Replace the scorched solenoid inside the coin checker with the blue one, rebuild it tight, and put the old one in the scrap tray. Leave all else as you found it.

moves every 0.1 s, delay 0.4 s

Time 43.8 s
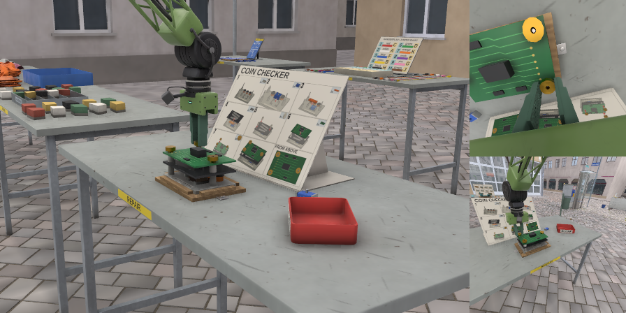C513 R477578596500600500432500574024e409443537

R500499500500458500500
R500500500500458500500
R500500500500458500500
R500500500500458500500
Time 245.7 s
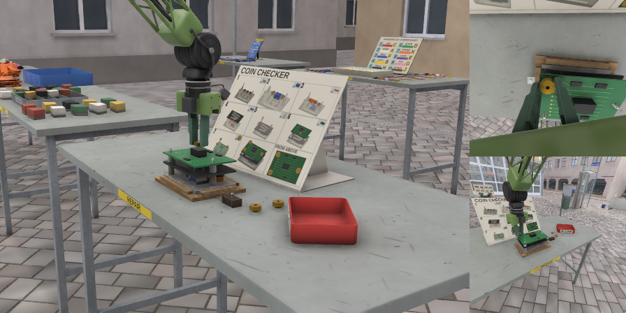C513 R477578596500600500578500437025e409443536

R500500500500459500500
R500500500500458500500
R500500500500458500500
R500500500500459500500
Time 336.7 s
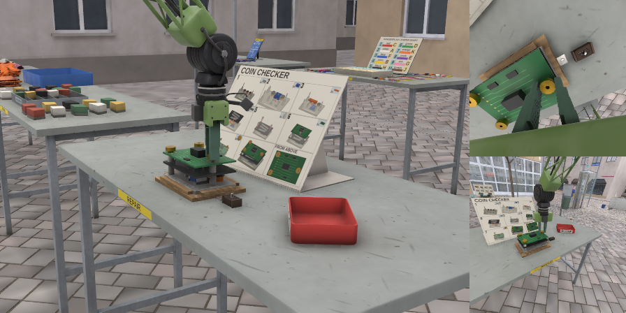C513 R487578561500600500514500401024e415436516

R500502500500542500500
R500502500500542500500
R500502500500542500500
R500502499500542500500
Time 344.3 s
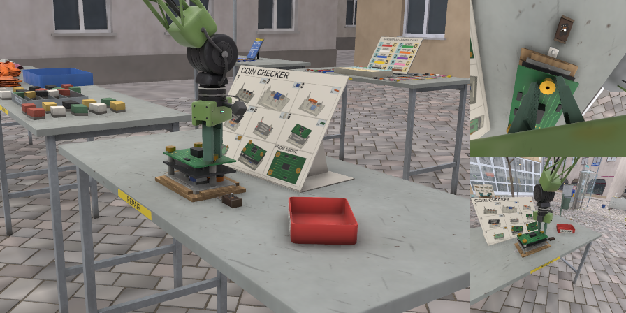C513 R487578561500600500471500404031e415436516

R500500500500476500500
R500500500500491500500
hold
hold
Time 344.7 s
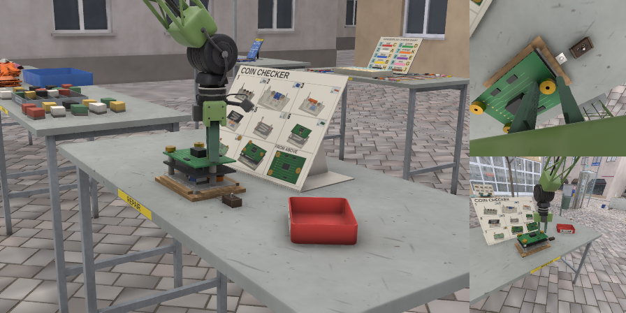C513 R487578561500600500530500404031e415436516

R500500500500517500482
R500500500500534500500
R500500500500541500500
R500500500500541500500
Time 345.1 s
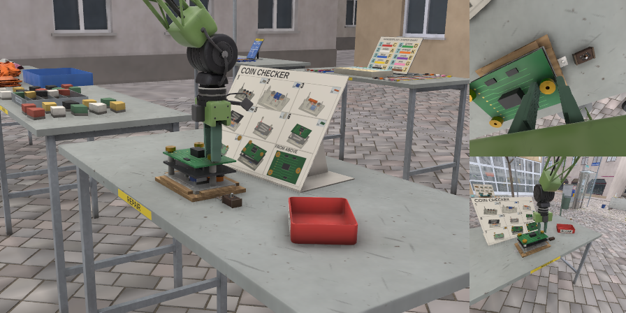C513 R487578561500600500537500407031e415436516

R500500500500541500500
R500500500500541500500
R500500500500542500500
R500500500500542500500
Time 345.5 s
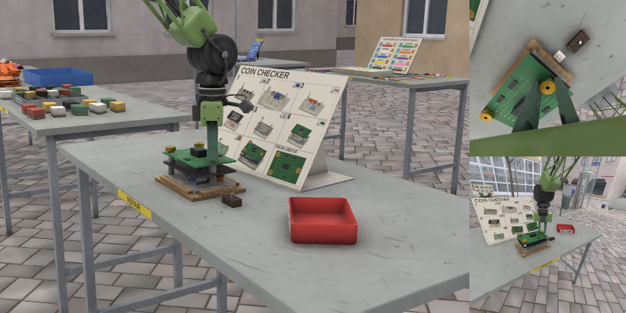C513 R487578561500600500484500401025e415436516

R500500500500541500500
R500500500500541500500
R500500500500541500500
R500500500500541500500
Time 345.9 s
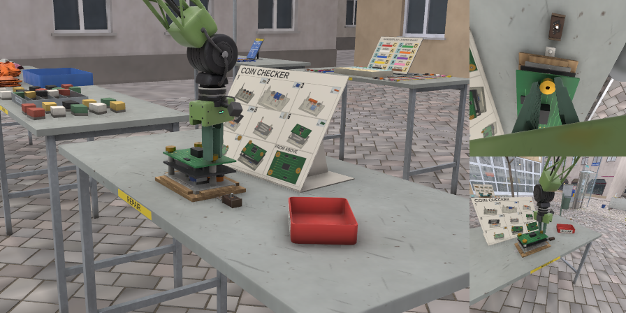C513 R487578561500600500430500428025e415436516

R500500500500541500500
R500500500500542500500
R500500500500542500500
R500500500500541500500
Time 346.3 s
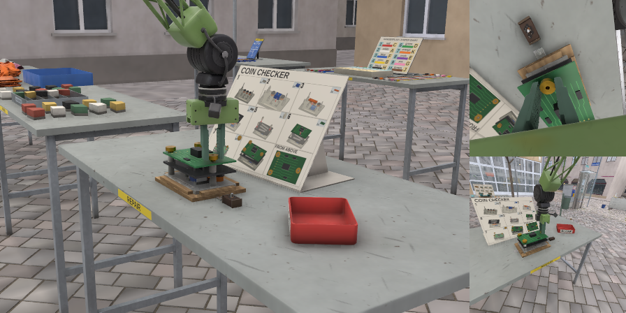C513 R487578561500600500402500481025e415436516

R500500500500541500500
R500500500500541500500
R500500500500541500500
R500500500500541500500
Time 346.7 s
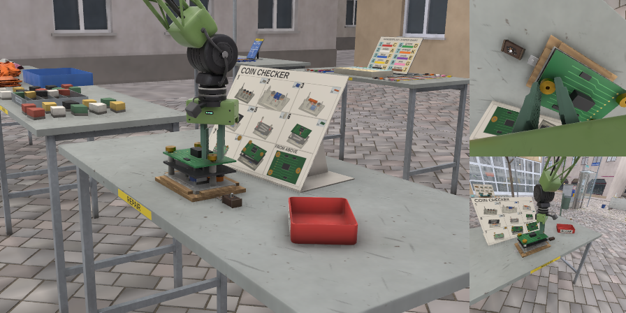C513 R487578561500600500409500541025e415436516

R500500500500541500500
R500500500500542500500
R500500500500542500500
R500500500500541500500
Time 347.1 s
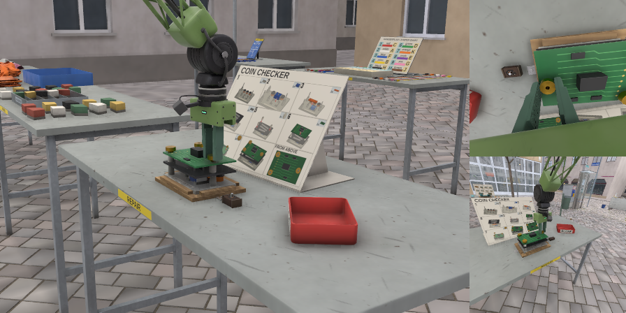C513 R487578561500600500448500585025e415436516

R500500500500541500500
R500500500500541500500
R500500500500541500500
R500500500500541500500
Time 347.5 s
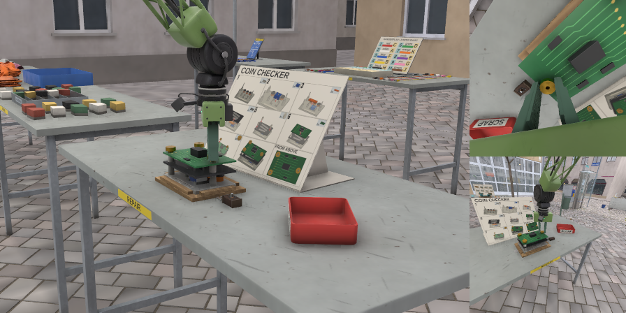C513 R487578561500600500506500600025e415436516

R500500500500542500500
R500500500500542500500
R500500500500541500500
R500500500500541500500
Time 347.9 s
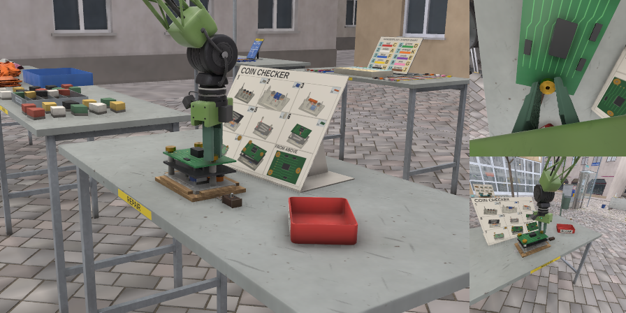C513 R487578561500600500562500578025e415436516

R500500500500541500500
R500500500500541500500
R500500500500541500500
R500500500500541500500
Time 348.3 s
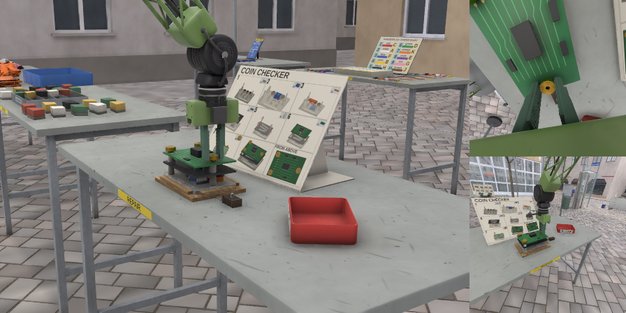C513 R487578561500600500596500529025e415436516

R500500500500542500500
R500500500500542500500
R500500500500538500500
R500500500500524500500
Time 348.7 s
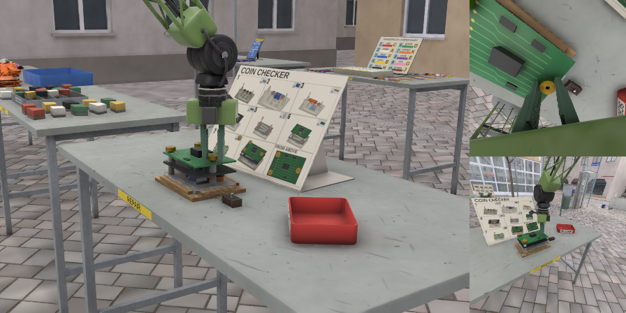C513 R487578561500600500595500469025e415436517

hold
hold
R500500500500500500500
R500500500500497500510
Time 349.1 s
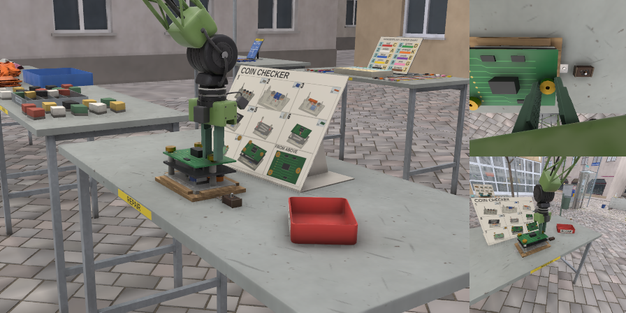C513 R487578561500600500568500426025e415436517

R500500500500483500507
R500500500500468500500
R500500500500461500500
R500500500500459500500
R500500500500459500500
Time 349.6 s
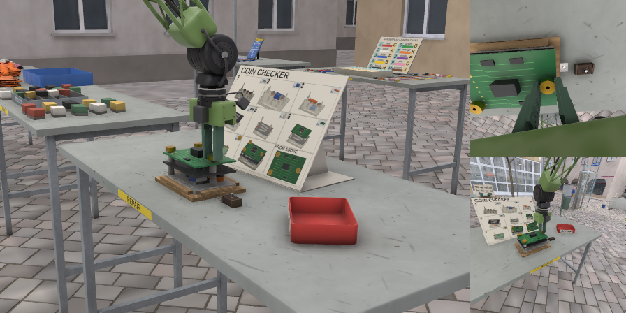C513 R487578561500600500570500429031e415436517

R500500500500459500500
R500500500500458500500
R500500500500458500500
R500500500500459500500
